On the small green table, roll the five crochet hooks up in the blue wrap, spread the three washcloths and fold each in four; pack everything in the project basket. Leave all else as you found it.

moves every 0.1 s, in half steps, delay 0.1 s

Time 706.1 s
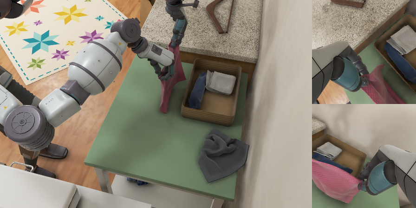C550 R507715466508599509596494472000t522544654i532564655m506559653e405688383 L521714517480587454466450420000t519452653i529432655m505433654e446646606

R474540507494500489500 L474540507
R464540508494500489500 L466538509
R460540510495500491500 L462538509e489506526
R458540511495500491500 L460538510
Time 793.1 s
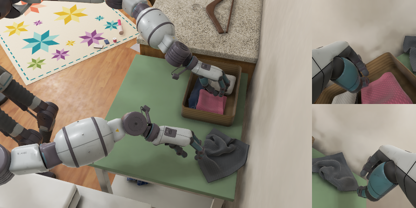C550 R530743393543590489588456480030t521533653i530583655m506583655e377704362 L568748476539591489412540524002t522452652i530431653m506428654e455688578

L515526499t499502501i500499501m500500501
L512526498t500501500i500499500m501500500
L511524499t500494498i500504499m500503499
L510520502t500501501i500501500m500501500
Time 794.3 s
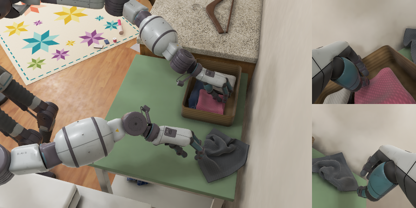C550 R530743393543590489588456480030t521533653i530583655m506583655e377704362 L573757475539591489412541524003t521454653i530430655m506430655e454693573

hold
L500504500
L500508500
L500512500
L500512500
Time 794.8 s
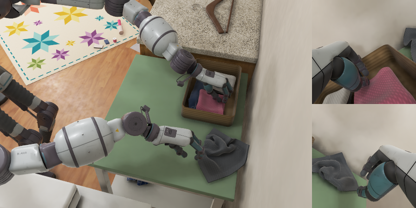C550 R530743393543590489588456480030t521533653i530583655m506583655e377704362 L573758475539591489412541524003t521454653i530430654m506430655e454694572

L500512500e500500496
L500510500
L500510500t500501500
L500512500
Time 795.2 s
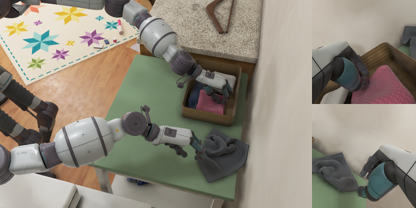C550 R530743393543590489588456480030t521533653i530583655m506583655e377704362 L573760475539591489412541524003t521454653i530430654m506430655e454694572

L500498500
hold
Lt500503500
hold
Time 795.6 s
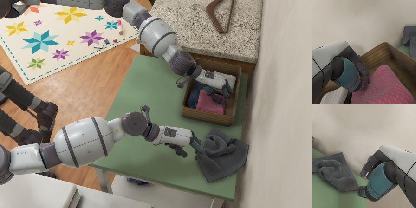C550 R530743393543590489588456480030t521533653i530583655m506583655e377704362 L573760475539591489412541524003t521453653i530430654m506430655e454694572

hold
Lt500502501
L502502499t500503501i500499500
L504502500
L506502499t500503501
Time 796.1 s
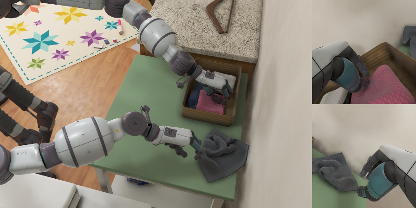C550 R530743393543590489588456480030t521533653i530583655m506583655e377704362 L573760475539591489412541524004t521455653i530430654m506430655e454694572

L508502498
L510502497
L512502498
L513502495t500500501
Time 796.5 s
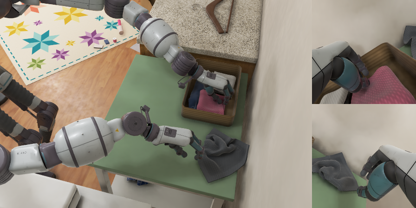C550 R530743393543590489588456480030t521533653i530583655m506583655e377704362 L575760475539592489412540524007t521457654i530429654m506430655e454694570

L515502494t500499500
L516500496
L512500498
L510502497
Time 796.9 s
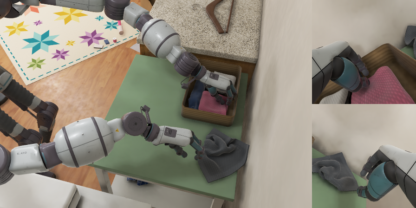C550 R530743393543590489588456480030t521533653i530583655m506583655e377704362 L578760474539592489412540524006t521455654i530429654m506430655e454694567

L505502497
L504502498
Lt500499500
hold
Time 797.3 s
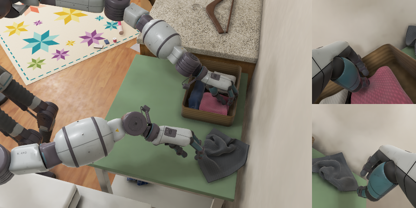C550 R530743393543590489588456480030t521533653i530583655m506583655e377704362 L579760474539591489412540524005t521455654i530429654m506430655e454695565

Lm500499500
Lt500500499
L500500500t500501499i500499500m500498500
L500494500t500506499i500496500m500494500
L498486501t500507500i500495500m500492500
L495470503t500507500m500492500
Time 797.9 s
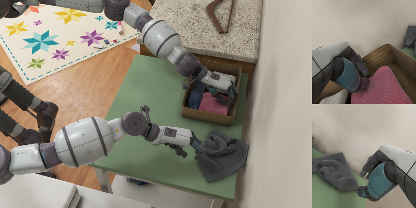C550 R530743393543590489588456480030t521533653i530583655m506583655e377704362 L579760474539591489412541524007t521455652i530428654m506429654e454695565

L490458503m500494500
L480450509t500504500i500496500m500493500
L469452519499502498500t500506500i500493500m500494500e501472556
L460458526t500507501i500491500m500494501e495474568
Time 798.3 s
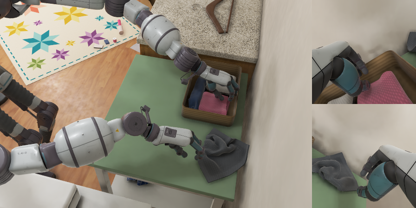C550 R530743393543590489588456480030t521533653i530583655m506583655e377704362 L577752475539591489412541524020t521462652i530423654m506420654e455691570

L453464532499502498500m500497501e494482569
L451468531m500499500e489484569
L451470531500504500500e488484567
L451472531500504500500e486484564
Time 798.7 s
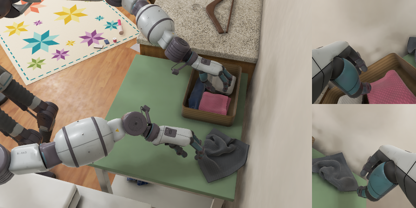C550 R530743393543590489588456480030t521533653i530583655m506583655e377704362 L567743481541590488413543525034t521469653i530415654m506414655e453687585

L450474533499502498500t500501500i500499500m500499500e484488563
L448478534499502498500t500505500i500496500m500495500e483488561
L447488537t500508500i500492500m500492500
L448496539501502502500t500510500i500490500m500490500
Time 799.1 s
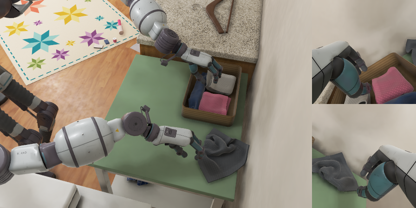C550 R530743393543590489588456480030t521533653i530583655m506583655e377704362 L556737487543589487415545526037t521471653i530413654m506413654e450684599

L448502539t500509500i500492500m500492500
L446504540501502502500
L446506540e475496554
L446504540e474494553
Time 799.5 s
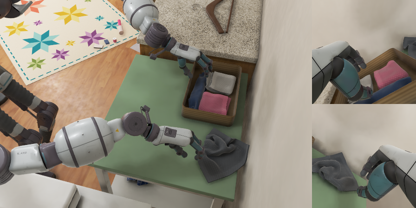C550 R530743393543590489588456480030t521533653i530583655m506583655e377704362 L547737495543589487415545527057t521481653i530403655m506403654e445685611

L448504539e472496554
L448506539499502503500e471498552
L448506539e470496550
L446504540
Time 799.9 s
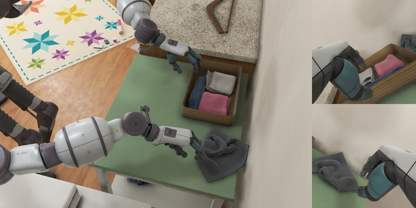C550 R530743393543590489588456480030t521533653i530583655m506583655e377704362 L534738504542590486415544528059t521482653i530402654m506402654e439684623

L446504540500502500500
L448504539
L450504538501502502500e465494546
L453504534e468490542
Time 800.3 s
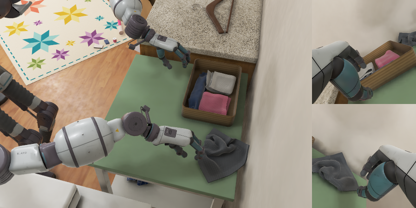C550 R530743393543590489588456480030t521533653i530583655m506583655e377704362 L522738512543589486415545529059t521482653i530402654m506402654e431685633

L460502531e471494536
L471504522e479498525
L484502513
L494500506
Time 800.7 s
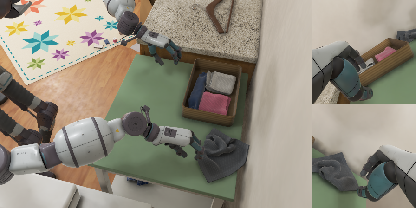C550 R530743393543590489588456480030t521533653i530583655m506583655e377704362 L514739519542590486415544529060t521482653i530402654m506402654e425684641

hold
hold
hold
R504500500t500497500i500503500m500503500
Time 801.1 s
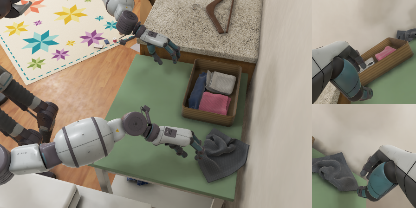C550 R530743393543590489588456480030t521533653i530583655m506583655e377704362 L513739520542590486415544529060t521482653i530402654m506402654e425683641

R510502497
R518506495
R526510493
R533512494
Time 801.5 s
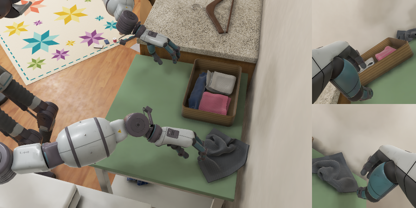C550 R533744393543590489588456480036t521530653i530586655m506586655e378704363 L513739520542590486415544529060t521482653i530402654m506402654e425683641

R536514492
R538514491
R538514491
R538514491e528498523
